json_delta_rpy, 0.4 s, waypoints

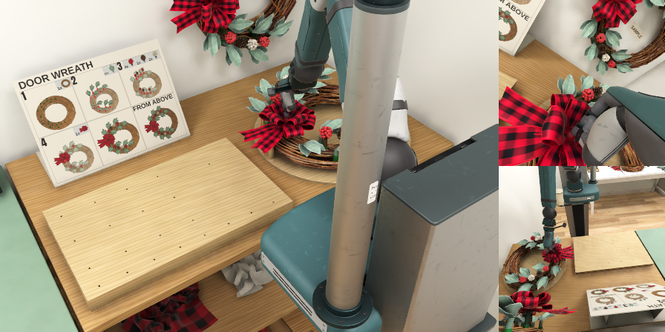R 580 -192 103, 2 -1 -100, 93 -37 2, 0, tips 21 44 80, 18 46 124, 6 44 75. Base. Camera -412 541 940, 66 -40 -64, -54 -84 -3

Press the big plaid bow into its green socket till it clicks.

{"arm": {"position": {"x": -3.6, "y": 1.1, "z": 2.4}, "rotation": {"roll": 0.4, "pitch": 1.0, "yaw": 0.1}, "thumb": {"thumb_x": 0.0, "thumb_y": 0.1, "thumb_z": -0.2}, "index": {"index_x": -1.0, "index_y": 4.0, "index_z": 1.0}, "middle": {"middle_x": 0.0, "middle_y": 0.0, "middle_z": -0.1}}}
